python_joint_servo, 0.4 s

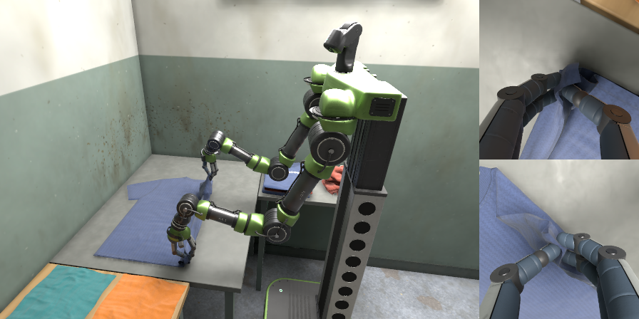R joints -2 17 103 -21 -88 -152, 592 -241 953, -6 0 -100, -85 53 5, 0, tips 0 -6 144, 12 6 145, -12 8 146. L joints 1 15 91 -13 -82 -163, 565 257 862, -25 0 -97, 90 36 -23, 0, tips 0 10 145, 12 -4 147, -12 -7 147. Torso joints 648. Base. Camera 235 1102 1760, 13 -88 -46, -99 -15 2
right.servo_j([-0.039, 0.298, 1.794, -0.370, -1.542, -2.654])
right.gripper.move(0.000)
right.move_thumb(0.000, -0.006, 0.144)
right.move_index(0.012, 0.006, 0.145)
right.move_middle(-0.012, 0.008, 0.146)
left.servo_j([0.023, 0.267, 1.582, -0.226, -1.433, -2.843])
left.gripper.move(0.000)
left.move_thumb(0.000, 0.010, 0.145)
left.move_index(0.012, -0.004, 0.147)
left.move_middle(-0.012, -0.007, 0.147)
torso.move(0.648)
base.move(0.000, 0.000, 0.000)

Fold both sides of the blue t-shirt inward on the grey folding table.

right.servo_j([-0.033, 0.403, 1.584, -0.360, -1.486, -2.636])
right.move_thumb(0.000, 0.021, 0.126)
right.move_index(0.012, -0.016, 0.133)
right.move_middle(-0.012, -0.015, 0.133)
left.servo_j([0.021, 0.329, 1.488, -0.229, -1.457, -2.847])
left.move_thumb(0.000, -0.021, 0.126)
left.move_index(0.012, 0.021, 0.132)
left.move_middle(-0.012, 0.017, 0.133)
